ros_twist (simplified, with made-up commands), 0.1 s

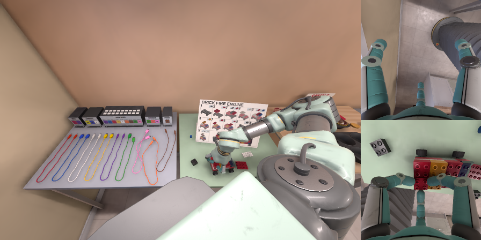R 245 -365 82, 3 -1 -100, -77 -64 -2, 28, tips 0 -22 133, 19 12 133, -18 10 132. L 269 408 429, 0 0 -100, 25 -97 0, 142, tips 0 82 147, 71 -41 147, -71 -41 147. Base. Head -31 45. Camera 93 -42 725, 60 -36 -71, -51 -86 0

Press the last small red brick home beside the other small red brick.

right_twist: {linear: {x: -0.003, y: -0.001, z: 0.003}, angular: {x: 0.02, y: 0.04, z: 0.00}}
right_gripper: {position: 0.013}
right_thumb: {thumb_x: 0.000, thumb_y: 0.000, thumb_z: -0.010}
right_index: {index_x: -0.012, index_y: -0.002, index_z: -0.015}
right_middle: {middle_x: 0.009, middle_y: -0.003, middle_z: -0.011}
left_twist: {linear: {x: 0.000, y: 0.000, z: 0.000}, angular: {x: 0.00, y: 0.00, z: 0.00}}
left_gripper: {position: 0.142}
left_thumb: {thumb_x: 0.000, thumb_y: 0.000, thumb_z: 0.000}
left_index: {index_x: 0.000, index_y: 0.000, index_z: 0.000}
left_middle: {middle_x: 0.000, middle_y: 0.000, middle_z: 0.000}
cmd_vel: {linear: {x: 0.000, y: 0.000}, angular: {z: 0.00}}
head: {pan: 0.00, tilt: 0.00}
